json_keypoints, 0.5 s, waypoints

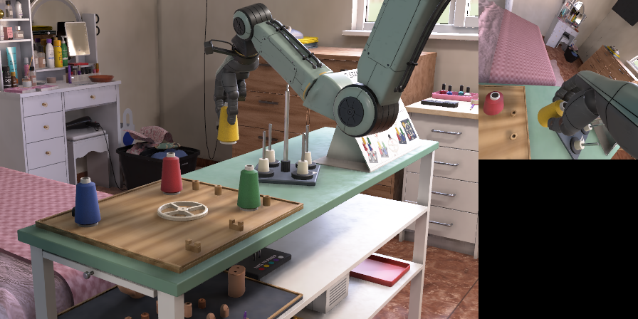R 633 -146 193, 1 0 -100, 77 -64 1, 35, tips 20 27 149, 31 82 150, 8 82 150, -13 51 67. Base. Camera -245 1083 464, 55 -80 -25, -82 -57 1
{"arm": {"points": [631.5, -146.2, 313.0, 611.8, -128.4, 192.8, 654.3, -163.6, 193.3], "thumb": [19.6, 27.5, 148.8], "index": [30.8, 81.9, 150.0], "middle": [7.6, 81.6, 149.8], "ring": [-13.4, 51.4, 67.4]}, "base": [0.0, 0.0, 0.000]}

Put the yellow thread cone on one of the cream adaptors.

{"arm": {"points": [611.2, -259.8, 355.0, 594.5, -250.0, 234.8, 629.0, -271.0, 235.1], "thumb": [20.6, 40.3, 146.6], "index": [30.1, 75.0, 149.0], "middle": [7.5, 76.0, 148.0], "ring": [-13.4, 51.1, 67.2]}}
